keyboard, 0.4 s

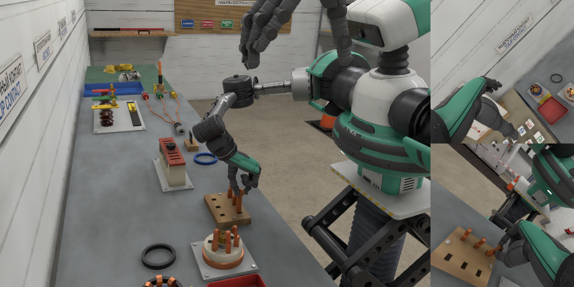R 87 499 860, 0 100 -1, 96 0 29, 2, tips 15 33 124, 16 57 125, 6 44 70, -10 40 62, -21 39 56. L 100 65 431, 0 100 1, 99 0 12, 96, tips 15 12 123, 21 -106 124, 4 -106 125, -13 -107 122, -28 -104 102. Base. Camera 591, 1 39 92, 100 -2 0

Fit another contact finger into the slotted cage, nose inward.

R> a35 r39 s73 e13 x2 middle 0 0 -3 ring 0 1 -3 little -1 0 -1
